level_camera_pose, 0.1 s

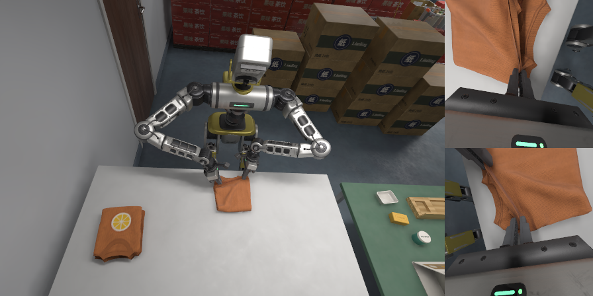R 88 1047 602, 41 91 -9, 1 -10 -99, 7. L 222 1057 645, -19 92 -33, -1 34 94, 4. Base. Camera 1892, 8 78 62, 100 -10 0
R522762401541591491501490401007 L555764411481592467499534594004 B500500500

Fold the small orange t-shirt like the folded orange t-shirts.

R522762401541591491501490401008 L556764411481592466498534594019
